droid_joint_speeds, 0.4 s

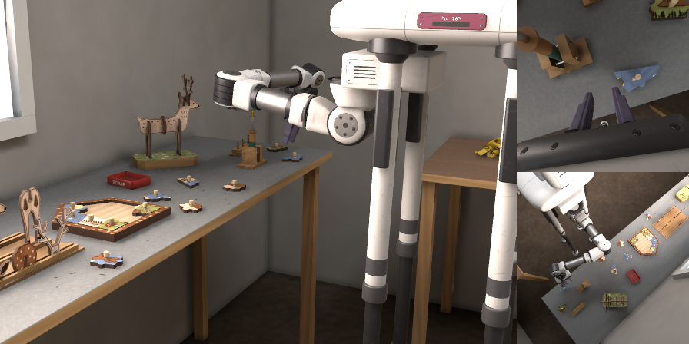R joints -1 98 86 112 100 95 -103, 573 -386 936, 34 -4 -94, -13 -99 0, 30. Torso joints 605. Base. Camera -262 1586 1385, 42 -87 -25, -90 -43 1

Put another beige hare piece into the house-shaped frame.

[0.38, -0.06, 0.14, -0.39, 0.11, -0.10, 0.07, 0.72, 0.000, 0.000, 0.000, 0.000]
